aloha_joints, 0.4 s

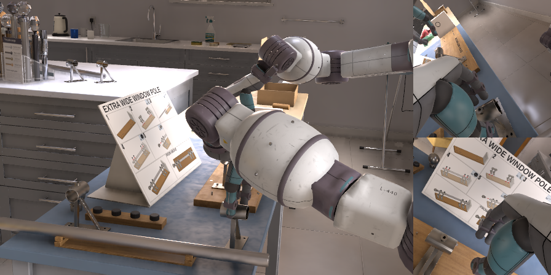R joints 98 44 -72 121 46 -89 72, 688 -83 167, -1 1 -100, 100 0 -1, 36, tips 21 30 153, 34 86 155, 9 86 154. L joints 57 57 -23 106 98 -91 -61, 602 326 101, 0 0 -100, 7 100 0, 43, tips 22 -27 153, 34 -90 155, 9 -89 154. Torso joints 436. Base. Camera 423 1382 533, 22 -94 -26, -97 -24 3
[1.002, 0.989, -0.400, 1.847, 1.714, -1.591, -1.073, 0.36, 0.022, -0.027, 0.153, 0.034, -0.090, 0.155, 0.009, -0.089, 0.154, 1.716, 0.762, -1.263, 2.116, 0.800, -1.553, 1.252, 0.30, 0.021, 0.030, 0.153, 0.034, 0.086, 0.155, 0.009, 0.086, 0.154, 0.436, 0.000, 0.000, 0.000]

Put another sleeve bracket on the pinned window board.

[0.989, 0.988, -0.402, 1.842, 1.704, -1.581, -1.084, 0.27, 0.022, -0.032, 0.153, 0.034, -0.085, 0.155, 0.009, -0.084, 0.154, 1.716, 0.762, -1.263, 2.116, 0.800, -1.553, 1.252, 0.30, 0.022, 0.030, 0.154, 0.033, 0.086, 0.155, 0.009, 0.086, 0.154, 0.436, 0.000, 0.000, 0.000]
